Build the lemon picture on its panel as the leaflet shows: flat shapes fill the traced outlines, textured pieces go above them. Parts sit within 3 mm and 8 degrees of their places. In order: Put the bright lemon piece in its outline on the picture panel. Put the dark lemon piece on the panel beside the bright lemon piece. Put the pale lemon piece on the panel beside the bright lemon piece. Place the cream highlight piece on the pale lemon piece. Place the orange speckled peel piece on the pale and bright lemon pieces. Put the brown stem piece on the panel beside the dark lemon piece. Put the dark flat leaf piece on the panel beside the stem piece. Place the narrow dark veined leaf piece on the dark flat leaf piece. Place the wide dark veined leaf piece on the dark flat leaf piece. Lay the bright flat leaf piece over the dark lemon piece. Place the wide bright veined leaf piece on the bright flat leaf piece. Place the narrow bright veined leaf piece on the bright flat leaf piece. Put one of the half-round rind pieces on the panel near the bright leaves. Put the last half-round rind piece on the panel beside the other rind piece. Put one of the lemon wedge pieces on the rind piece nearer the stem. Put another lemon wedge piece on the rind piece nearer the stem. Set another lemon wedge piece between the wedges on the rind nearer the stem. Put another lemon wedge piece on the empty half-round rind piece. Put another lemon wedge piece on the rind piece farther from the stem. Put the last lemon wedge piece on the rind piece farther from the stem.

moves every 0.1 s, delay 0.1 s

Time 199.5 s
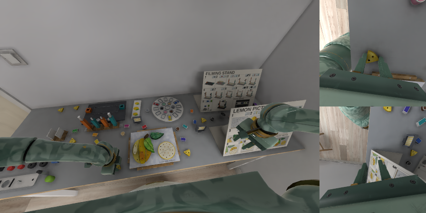C550 R592622296500600500452500588032e638534250 L442666282500600500497500600034e385569269 E492550

L500497500
L500491500
L502484501500499500500
L506479502
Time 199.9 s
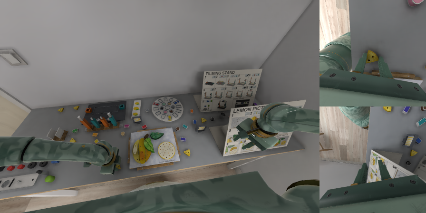C550 R592622296500600500452500588032e638534250 L442662282500600500496500600034e384567269 E492550

L516471505500497501500
L529462510500493501500
L542464515500490500500e527486533
L552475518500489500500
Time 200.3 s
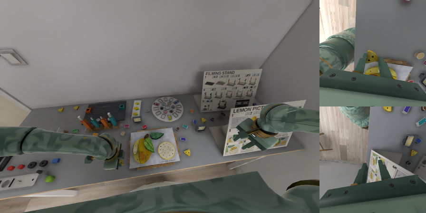C550 R592622296500600500452500588032e638534250 L454649286500600501487499599034e390562278 E492550

L558487520499488500500
L560494520500487500500
L561499520501487500500
L560502520501487499500
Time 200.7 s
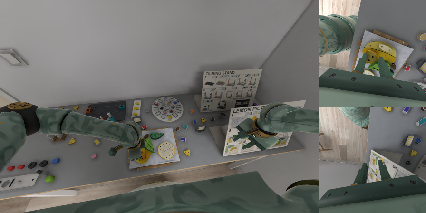C550 R592623296500600500452500588032e638534250 L478646295499600500469500595034e413563292 E492550

L556507519500488499500
L549514516500489499500
L537518512501492499500
L522516508501495499500
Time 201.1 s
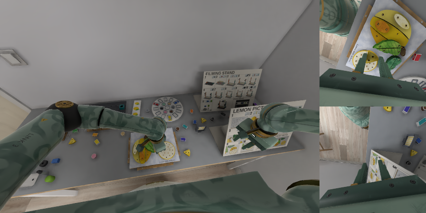C550 R592623296500600500452500588032e638534250 L499651302499600499455501589034e433569295 E492550

L510513504
L503510501501499500500
L500507500
L499504500
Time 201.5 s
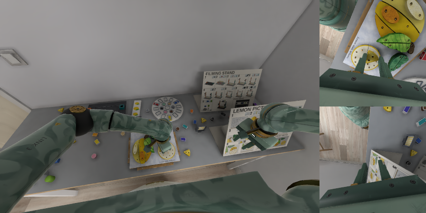C550 R592622296500600500452500588032e638534250 L502655303500600500452500588034e437572294 E492550

L499502500
hold
hold
hold
L499502500
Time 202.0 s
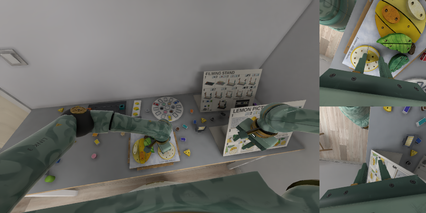C550 R592623296500600500452500588032e638534250 L502656303500600500452500588034e437572294 E492550

L499504499
L499505499
L499504499
L500504500
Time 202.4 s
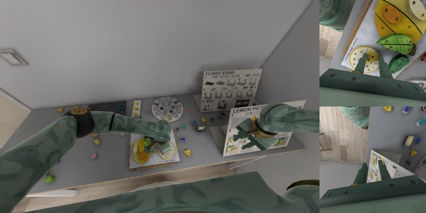C550 R592623296500600500452500588032e638534250 L502658303500600500452500588034e437573293 E492550

L501503500
L501503500
L501502500
L501502500
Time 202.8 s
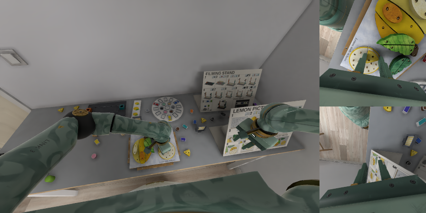C550 R592623296500600500452500588032e638534250 L502659303500600500452500588034e438574293 E492550

L500502500
hold
hold
hold
R494502500500494500519 L500500500500500499510
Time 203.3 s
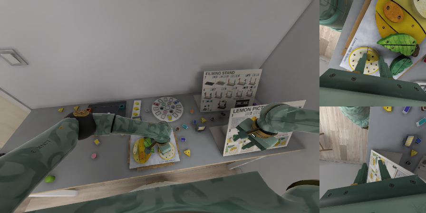C550 R592623296500600500452500588032e638534250 L502660303500600500452500588034e438575292 E492550

R487506501500486500500 L500500500500500499508
R478510502500476500500 L500499500500500500500
R472513503500468499500 L500498500
R469514503500465500500 L500494500
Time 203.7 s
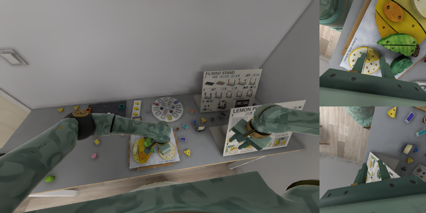C550 R586626296500600500431500572040e637542257 L502660303500600500452500588042e438575292 E492550

R468514503500464500500 L498489499
R467514503500465500500 L493483499
R467514503500465500500 L486479498
R468514502500465500500 L472473497
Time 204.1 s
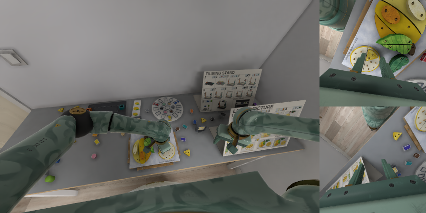C550 R574631298500600500406500534051e633553264 L501655303500600500452500588042e436572294 E492550

R468515502500464500500 L459470494
R467515503500464500500 L449474493
R467516503500465500500 L444480493
R468517503501465500500 L442484493
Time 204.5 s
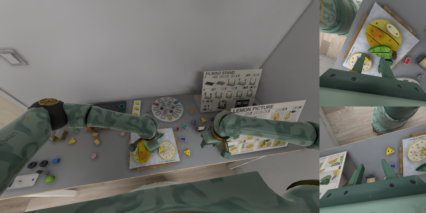C550 R560638299500600500402500482051e625567273 L486644301501600501452500588042e419563294 E492550

R469518502500465500500 L442487492
R471520502500468500500 L442488492
R475520502500472500500 L442488492
R482517501501480500500 L442488492
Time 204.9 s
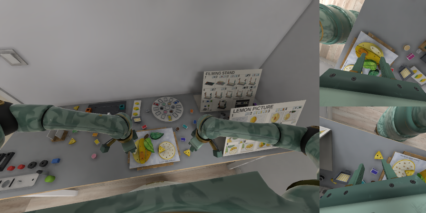C550 R547646300500600500423500436051e615578280 L461637298501600501452500588042e396556285 E492550

R489513500500487500500 L441488492
R495509500500494501500 L441488492
R499507500 L441488492
R501504500 L442488492
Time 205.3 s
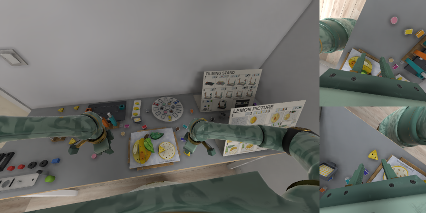C550 R541653301500600500439500421051e610583281 L434631294501600501453500588042e373548261 E492550

R500502500 L442488492
R500501500 L441488492
L442489493
L448489494
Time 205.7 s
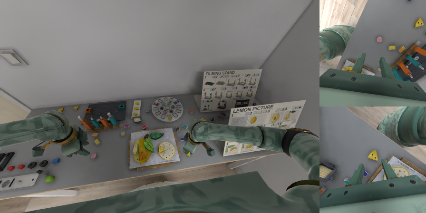C550 R541654301500600500439500421051e610584281 L409626291501600501453500588042e364543239 E492550

L455490494
L467493496
L479496497
L489498499
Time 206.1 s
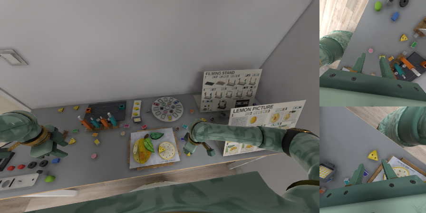C550 R541654301500600500439500421051e610584281 L392623289500600501453500588042e363542228 E492550

hold
hold
hold
hold
R501507499
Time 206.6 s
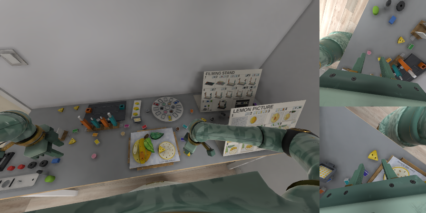C550 R541654301500600500439500421051e610584281 L391622289500600501453500588042e363542227 E492550

R502514498500501499500
R502519497
R502521497500501500500e497506497
R501520498e498505498
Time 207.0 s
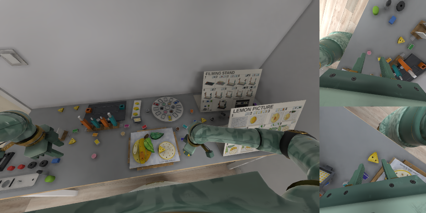C550 R542660300501600500438500422051e608586280 L391622289500600501453500588042e363542227 E492550

R501515500
R500510500
R500505499
R500502499
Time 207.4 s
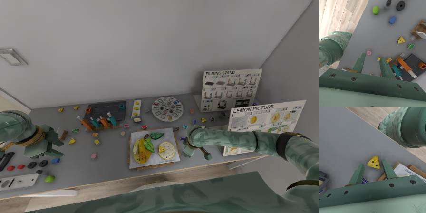C550 R542665300500600500437500422051e607587279 L391622289500600501453500588042e363542227 E492550

hold
hold
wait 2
R500500500501500500470
hold
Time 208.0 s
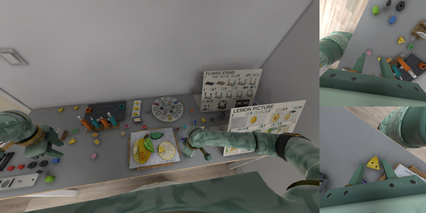C550 R542666300500600500437500422045e607588279 L391622289500600501453500588042e363542227 E492550

hold
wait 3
R500496500
R500491500
R498485501500498500500
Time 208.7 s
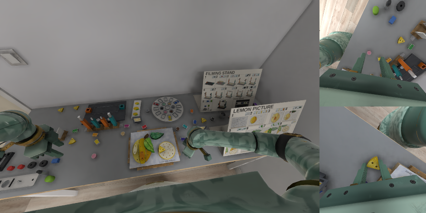C550 R542666300500600501437501422034e608587279 L391622289500600501453500588042e363542227 E492550

R495479502499494500500
R488472504499486500500
R478465507500475500500
R470467509500467500500
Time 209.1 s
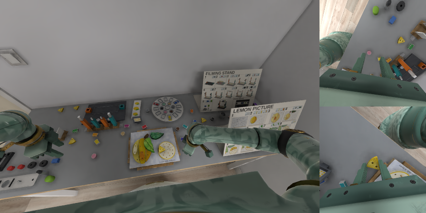C550 R539655301500600500450500413034e606584284 L391622289500600501453500588042e362542227 E492550

R468477509500464499500
R468489510500463499500
R468498510499463500500
R469505510500465500500
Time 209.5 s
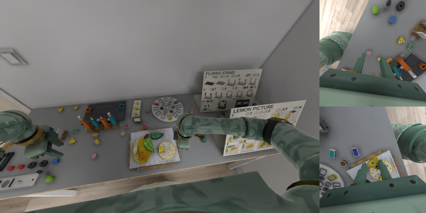C550 R525647305501600500501500400034e594584294 L391622289500600501453500588042e363542227 E492550

R472512509500468500500
R478514506500475500500
R485513504501483501500
R492511502501490501500
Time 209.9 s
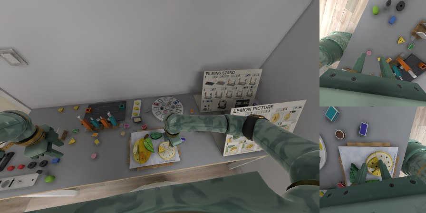C550 R515651308501600499539499408034e585587296 L391622289500600500453500588042e363542227 E492550

R497509501
R500506500
R500503500
R501502500500500500500
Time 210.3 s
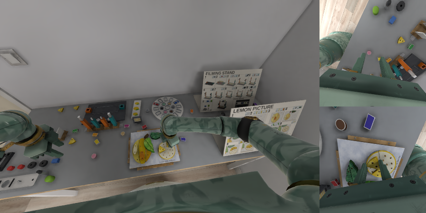C550 R513655309500600500547500412034e583589296 L391622289500600501453500588042e363542227 E492550

hold
hold
hold
R502502498500501500500
R503504497500502500500
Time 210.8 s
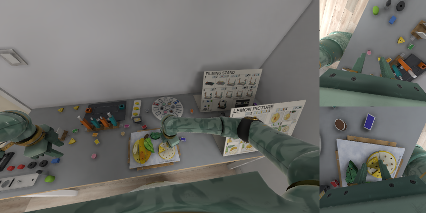C550 R513656309500600500547500412034e583589295 L391622289500600501453500588042e363542227 E492550

R503505498
R502504499500501500500
R500503499
R499503499
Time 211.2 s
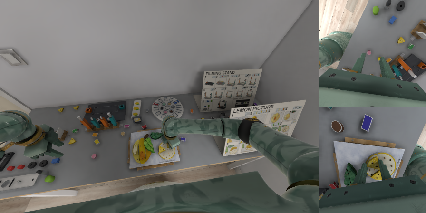C550 R514658308500600500545500411034e584590294 L391622289500600501453500588042e363542227 E492550

R499503499
R499503499
R499503499
R500503500
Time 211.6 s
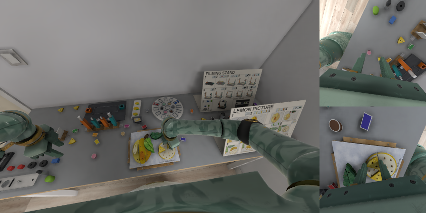C550 R514659308500600500545500411034e583590294 L391622289500600501453500588042e363542227 E492550

hold
hold
hold
R501499499500500500510 L495504505499494500509
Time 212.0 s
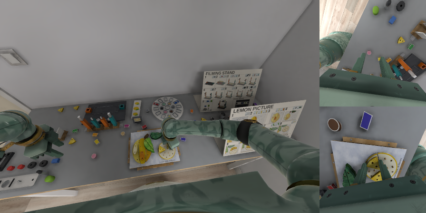C550 R514660308500600500545500411034e583591294 L391622289500600501453500588042e363542227 E492550

R501499499500500500508 L488510511499487500500
L481518520500478500500
R501500498 L475523525501472501500
R501495498 L472525528500468501500e505504529
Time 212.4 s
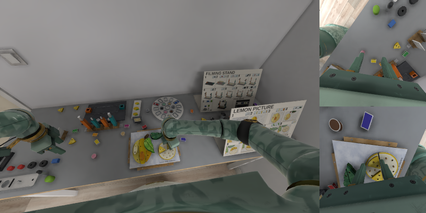C550 R514659308500600501545501411041e583590294 L385628295500600499433501574051e363543232 E492550

R502489498 L471526529500468501500e507505532
R505484499 L471528529501468501500
R510481501 L471530527501469501500
R521474502 L475529525501472501500
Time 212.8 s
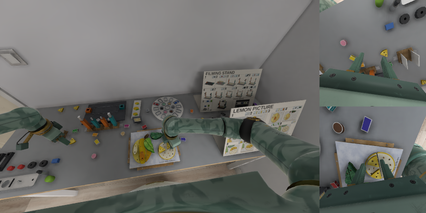C550 R516653308500600500546500411042e586587295 L371642308500600499405501531051e367548249 E492550

R532469503 L480527521501477501500
R540470504 L487521514501484501500
R544476503 L492514508501491500500
R546480503 L496509504501496500500
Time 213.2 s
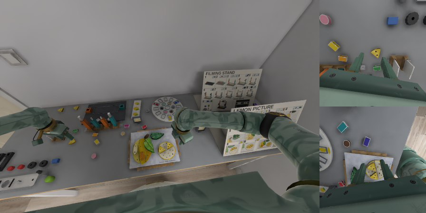C550 R531641310500600501546501411042e601578293 L364651315500600499400501506051e372554257 E492550

R546482504 L499507501
R543485504 L500505500
R538488504 L500503500
R528492502
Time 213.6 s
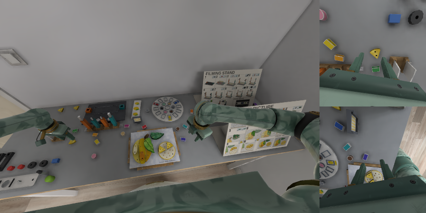C550 R549635311500600501546501411042e616569286 L364654315500600499400500505051e373556258 E492550

R518494501
R509497500
hold
R500500500
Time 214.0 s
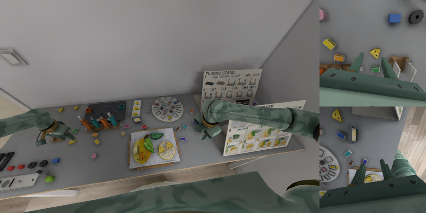C550 R554633312500600500546500411042e620566283 L364654315500600500400500505051e373556258 E492550

hold
L500501500
L498506501
L496513502
L496519502
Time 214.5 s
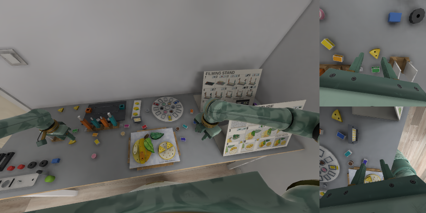C550 R554633312500600500546500411042e619566283 L363656316500600499400500505051e374558260 E492550

L497521502
L498519501
L499515500
L500510500
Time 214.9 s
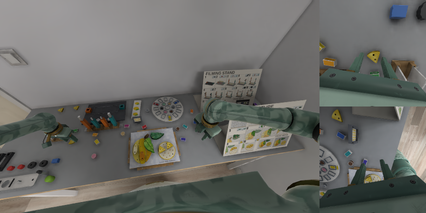C550 R554633312500600500546500411042e619566283 L362664316500600499400500505051e378564262 E492550

L500505500
L500502500
hold
hold
hold
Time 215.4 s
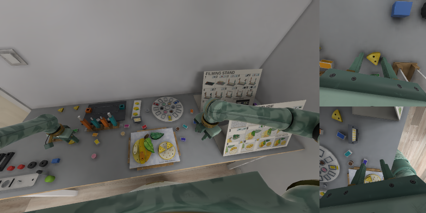C550 R554633312500600500546500411042e619566283 L362666316500600500400500505051e380566263 E492550

hold
L500499499500500500470
hold
hold
L500500500
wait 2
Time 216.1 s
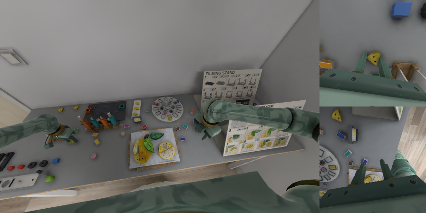C550 R554633312500600500546500411042e619566283 L362666316500600500400500505034e379566263 E492550

L500496500
L500491499
L503485498e491484496
L509480497
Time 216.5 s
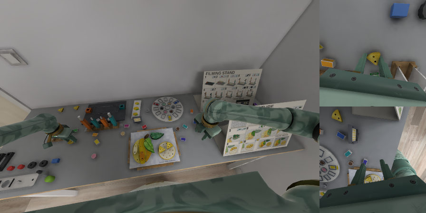C550 R554633312500600500546500411042e619566283 L362664316500600500400500505034e378565263 E492550

L519472494500507500500
L533465491500519500500
L546466487500530499500
L554474486499536499500
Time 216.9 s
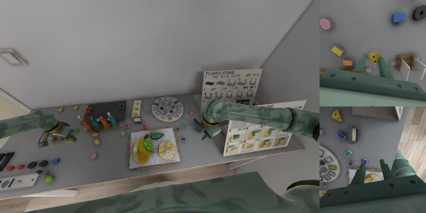C550 R554633312500600500546500411042e620566283 L372651314499600501403499523034e372554257 E492550

L558484487499539499500
L560491488499540499500e502495506
L560495489499540499500
L561497490500540500500
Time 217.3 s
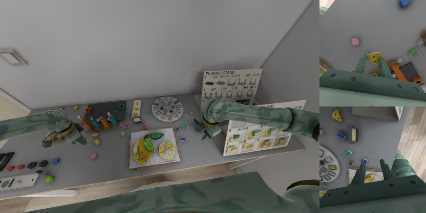C550 R554633312500600500546500411042e620566283 L397645308500600500431500572034e370549255 E492550

L561499491500539500500
L561499492500539499500
L562500493499539499500
L563500494500539499500e528506536
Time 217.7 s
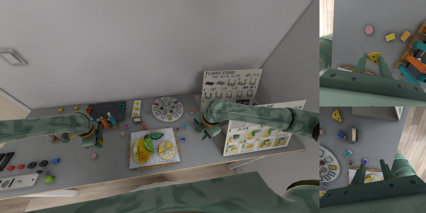C550 R554633312500600500546500411042e619566283 L423644305500600500482500598034e375551264 E492550

L563499495500540500500
L562499496500539500500
L562500498500539499500
L563501500500539499500
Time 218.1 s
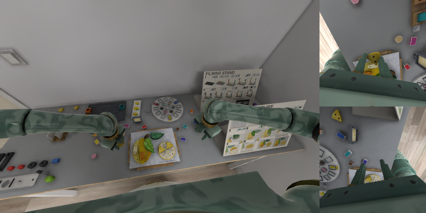C550 R554634312500600500546500411042e619566283 L453645303500600500546500589034e393555283 E492550

L563502500500539499500
L563503501500539499500
L563504502500539499500
L563507503501539499500
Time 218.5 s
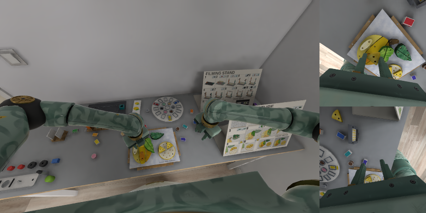C550 R554634312500600500546500411042e619566283 L480646304500600499588501548034e416560294 E492550

L559511504501536499500
L552513505501532499500
L540513504501525499500
L526511503501516500500
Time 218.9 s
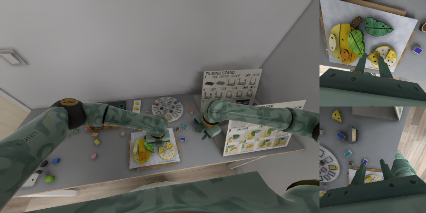C550 R554634312500600500546500411042e619566283 L502652305500600500600500503034e437567296 E492550

L514509502500508500500
L505508502
L500506501
L499504500
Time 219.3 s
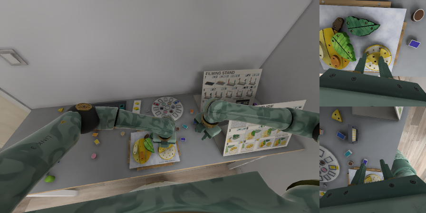C550 R554634312500600500546500411042e619566283 L506655306500600499600500495034e442570295 E492550

L499502500
hold
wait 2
L499502503501499500500
L499504506501498500500
